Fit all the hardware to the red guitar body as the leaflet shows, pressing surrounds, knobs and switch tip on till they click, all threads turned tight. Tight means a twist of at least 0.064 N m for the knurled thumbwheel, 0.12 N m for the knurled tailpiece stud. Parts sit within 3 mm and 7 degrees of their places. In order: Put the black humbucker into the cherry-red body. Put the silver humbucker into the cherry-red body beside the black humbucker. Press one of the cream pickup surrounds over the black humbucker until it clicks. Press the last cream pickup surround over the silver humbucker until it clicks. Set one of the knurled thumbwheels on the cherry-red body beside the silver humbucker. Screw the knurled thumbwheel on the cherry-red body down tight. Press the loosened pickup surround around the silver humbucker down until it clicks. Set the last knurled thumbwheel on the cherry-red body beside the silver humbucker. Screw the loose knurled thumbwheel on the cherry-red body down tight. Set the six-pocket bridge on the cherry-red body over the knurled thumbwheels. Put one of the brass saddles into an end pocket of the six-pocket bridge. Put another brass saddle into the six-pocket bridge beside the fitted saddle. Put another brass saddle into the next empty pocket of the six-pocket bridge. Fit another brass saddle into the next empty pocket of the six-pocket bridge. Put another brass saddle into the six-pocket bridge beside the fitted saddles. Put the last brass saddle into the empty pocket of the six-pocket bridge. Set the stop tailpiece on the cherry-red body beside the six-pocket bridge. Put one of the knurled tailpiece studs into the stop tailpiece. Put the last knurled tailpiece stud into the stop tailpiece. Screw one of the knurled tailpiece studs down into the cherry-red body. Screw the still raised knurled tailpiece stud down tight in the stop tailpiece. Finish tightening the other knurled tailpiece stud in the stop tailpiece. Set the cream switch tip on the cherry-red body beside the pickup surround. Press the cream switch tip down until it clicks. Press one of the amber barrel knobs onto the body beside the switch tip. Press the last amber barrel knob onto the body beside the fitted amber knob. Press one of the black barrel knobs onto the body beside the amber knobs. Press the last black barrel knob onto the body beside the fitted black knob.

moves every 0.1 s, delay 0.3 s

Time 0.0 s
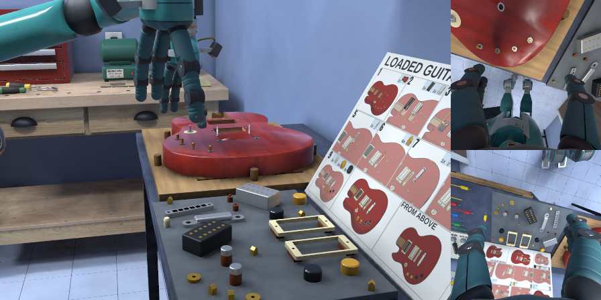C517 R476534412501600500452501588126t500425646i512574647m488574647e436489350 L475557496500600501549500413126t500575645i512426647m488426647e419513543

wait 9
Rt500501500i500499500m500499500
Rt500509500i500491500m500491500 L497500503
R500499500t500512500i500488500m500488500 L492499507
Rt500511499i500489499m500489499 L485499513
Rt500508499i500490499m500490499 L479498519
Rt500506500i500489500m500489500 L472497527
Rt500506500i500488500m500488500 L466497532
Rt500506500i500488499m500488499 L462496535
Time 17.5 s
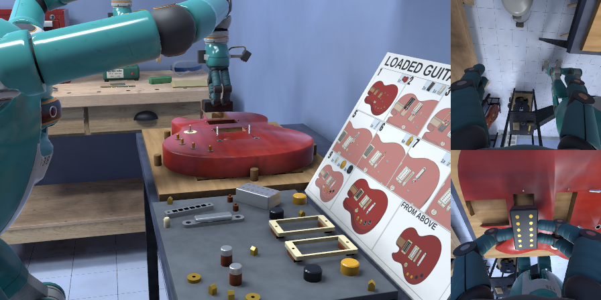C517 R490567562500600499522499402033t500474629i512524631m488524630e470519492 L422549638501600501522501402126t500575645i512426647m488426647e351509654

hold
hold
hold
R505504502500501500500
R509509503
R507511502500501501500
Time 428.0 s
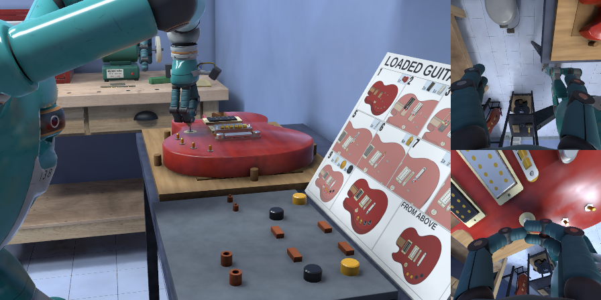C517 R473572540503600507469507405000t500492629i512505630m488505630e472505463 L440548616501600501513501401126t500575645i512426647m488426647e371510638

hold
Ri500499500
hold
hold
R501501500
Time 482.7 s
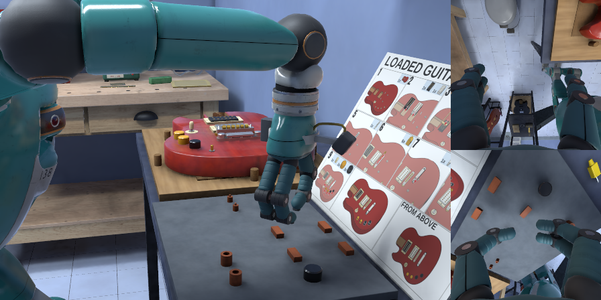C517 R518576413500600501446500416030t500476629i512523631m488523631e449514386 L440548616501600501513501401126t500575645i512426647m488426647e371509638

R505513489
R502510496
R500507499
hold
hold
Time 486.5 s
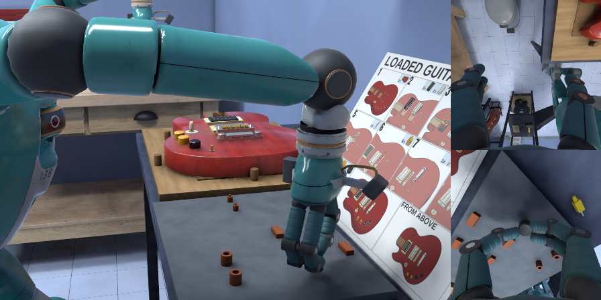C517 R523583400500600500447500415015t500482630i512514631m488514631e450517386 L440548616501600501513501401126t500575645i512426647m488426647e371510638

R487489542e501490504
R485491546
R483491549
R483491550
R484491550500500500500
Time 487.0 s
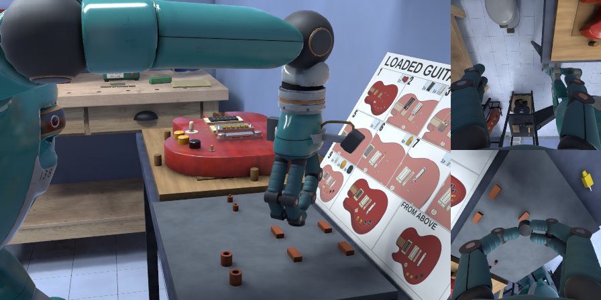C517 R518574415500600500447500415015t500482630i512514631m488514631e449513387 L440548616501600501513501401126t500575645i512426647m488426647e371510638

R484491550
R483492549e512491517
R483492549e513489520
R483491550
R484491550
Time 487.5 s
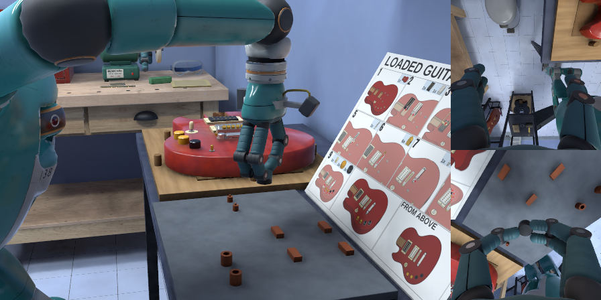C517 R508569442500600500447500415015t500482630i512514631m488514631e454509392 L440549616501600501513501401126t500575645i512426647m488426647e371509638

R484493549
R483494550
R483495550e514490532
R483499550
R484502548
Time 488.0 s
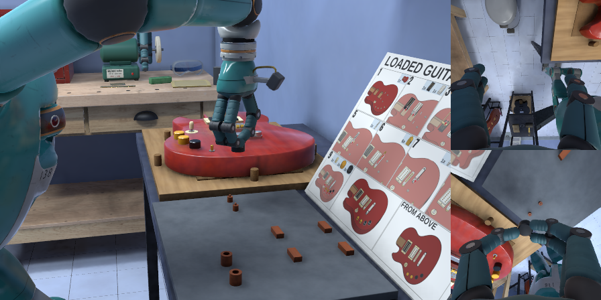C517 R499565469500600500447500415015t500482630i512514631m488514631e462505405 L440548616501600501513501401126t500575645i512426647m488426647e371510638

R486507541
R489511533501500499500
R493514521
R496513510
R499510504
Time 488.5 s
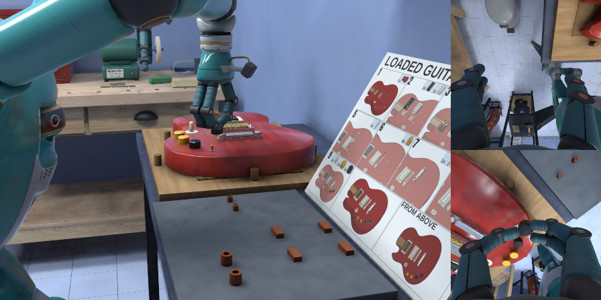C517 R490565495499600500448499415015t500482630i512514631m488514631e469502424 L440549616501600501513501401126t500575645i512426647m488426647e371509638

R500506501
R500503500
hold
hold
R500502499
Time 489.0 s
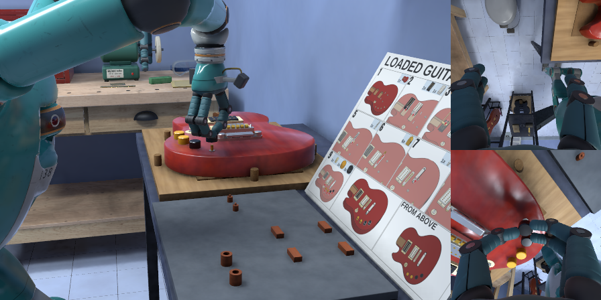C517 R488570501500600500447500415015t500482630i512514631m488514631e471504429 L440548616501600501513501401126t500575645i512426647m488426647e371509638

R500504499
hold
R500502500
hold
hold
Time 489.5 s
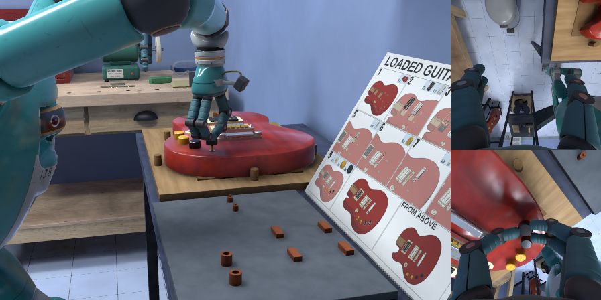C517 R487572501500600500447500415015t500482630i512514631m488514631e472505429 L440548616501600501513501401126t500575645i512426647m488426647e371509638

hold
R500502501t500517489i500486492m500486491
R501504501t500524482i500480487m500480486e500498504
R501508500t500525481i500479486m500479486
R500510500t500526480i500478486m500478486
R500511500t500526479
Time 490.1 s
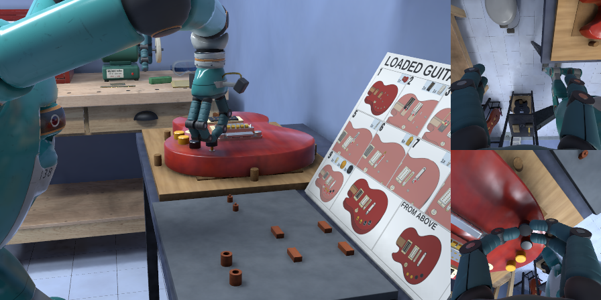C517 R487573501500600500447500415014t500482630i512513631m488514631e472505429 L440548616501600501513501401126t500575645i512426647m488426647e371509638

R500512500
R500515500
R500516500
hold
hold
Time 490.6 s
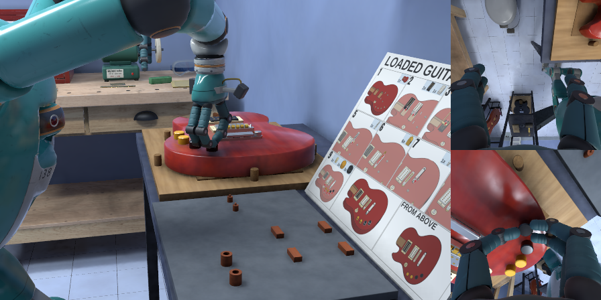C517 R488575501501600501447502415014t500483630i512514631m488514631e472505429 L439548616501600501513501401126t500575645i512426647m488426647e371509638

R500509500
R500503500
R500500500
R500499500
R500498500
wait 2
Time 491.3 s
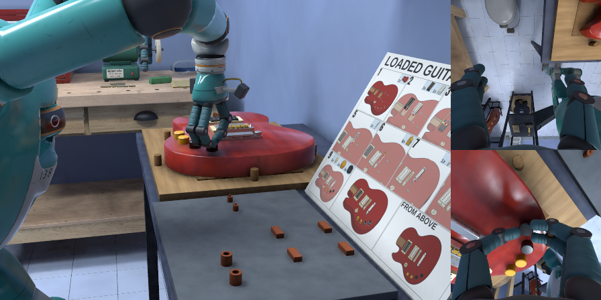C517 R488575501500600501447501415014t500483630i512514631m488514631e472506429 L440549616501600501513501401126t500575645i512426647m488426647e371510638

R500499500t500514491i500487493m500487493
Rt500500499i500499500m500499500
Rt500498500i500502500m500502500
Rt500497500i500503500m500503500
Rt500496500i500505500m500505500
Rt500491499i500510499m500510499
Rt500487500i500514499m500514499
Rt500490501
Rt500495500
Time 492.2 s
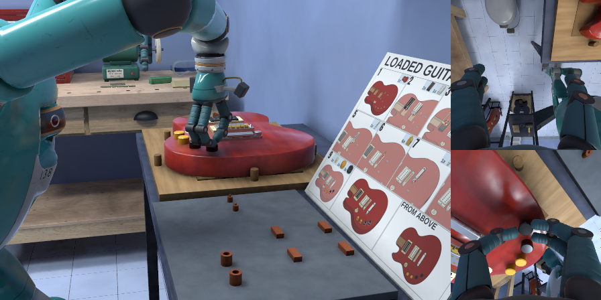C517 R488574501500600500447500415019t500480630i512516632m488517632e472505429 L440548616501600501513501401126t500575645i512426647m488426647e371509638

Rt500499500
Rt500501499
hold
hold
hold
R500496500
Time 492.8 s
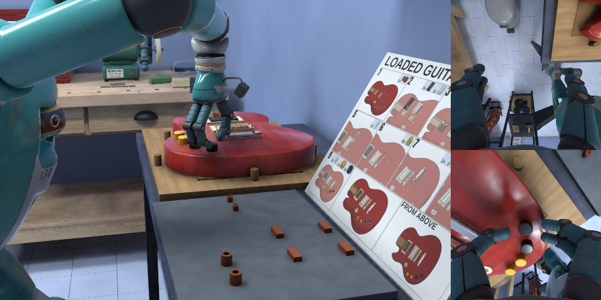C517 R488575501500600500447500415044t500469629i512530631m488530631e472505429 L440548616501600501513501401126t500575645i512426647m488426647e371509638

R500487500
R498478498
R495472494
R491470487
R485473477
R479474470e482486470
R475472465e478486466
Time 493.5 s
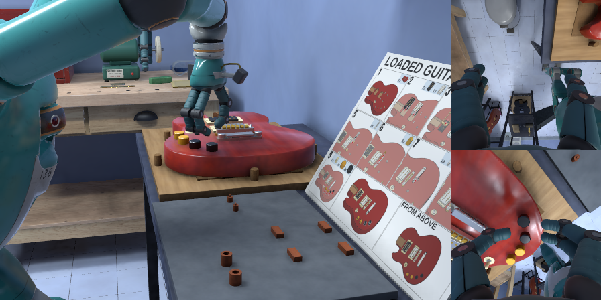C517 R487566500500600500448501415044t500469629i512530631m488530631e470502428 L440548616501600501513501401126t500575645i512426647m488426647e371509638

R474470463e475488464
R474470463
R477473467
R480477472
R485486479
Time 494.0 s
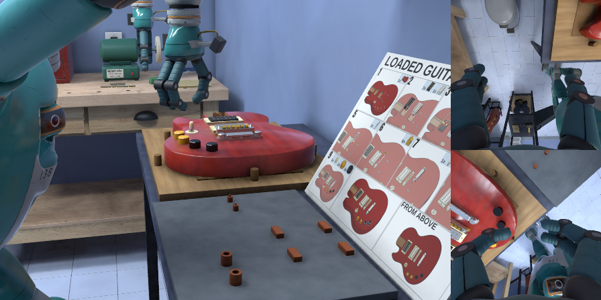C517 R475551483501600501448501415044t500469629i512530631m488530631e460495411 L440548616501600501513500401126t500575645i512426647m488426647e371509638

R491497486
R495504492
R498506497
R500504500
hold
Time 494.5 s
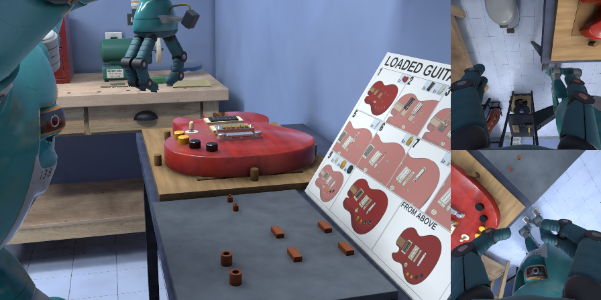C517 R466541469501600500448501415044t500469629i512530631m488530631e450494398 L440548616501600501513501401126t500575645i512426647m488426647e371509638

R501500500500500501500
R500500500
hold
hold
hold
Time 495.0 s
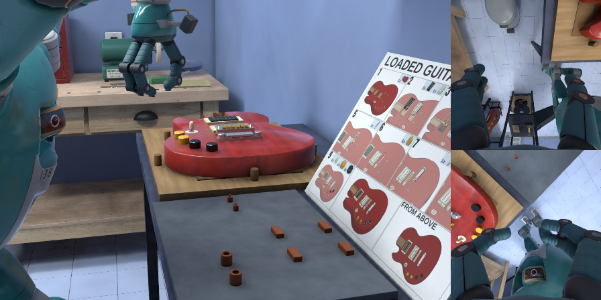C517 R465543469500600500448500415044t500469629i512530631m488530631e450495397 L440548616501600501513501401126t500575645i512426647m488426647e371509638

hold
hold
hold
hold
hold
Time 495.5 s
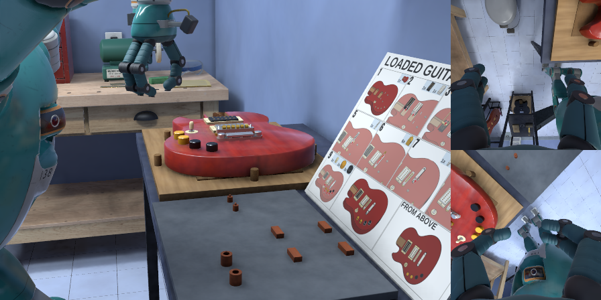C517 R465543469500600500448500415044t500469629i512530631m488530631e450495397 L440548616501600501513501401126t500575645i512426647m488426647e371509638

hold
hold
hold
hold
hold
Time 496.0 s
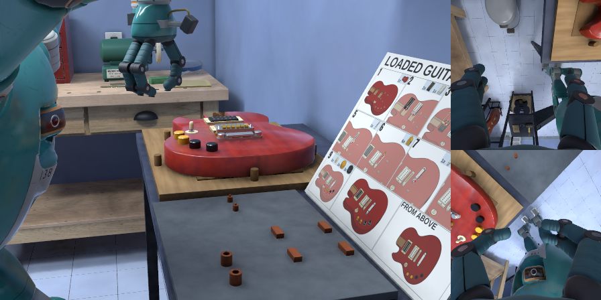C517 R465543469500600500448500415044t500469629i512530631m488530631e450495397 L440548616501600501513501401126t500575645i512426647m488426647e371509638

done
